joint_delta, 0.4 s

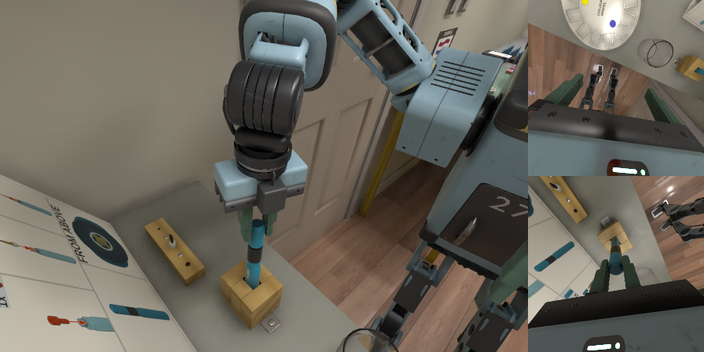R joints -8 136 18 100 130 -70 141, 461 -389 205, -1 1 -100, -87 50 1, 23. L joints 142 3 -97 79 -57 92 -105, 429 -52 291, 0 0 -100, 0 -100 0, 110. Torso joints 465. Base. Camera 714 -219 547, -66 -43 -62, -60 80 7

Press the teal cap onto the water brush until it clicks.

R482497496504490522503494 L499496499493500502497500 B500500500
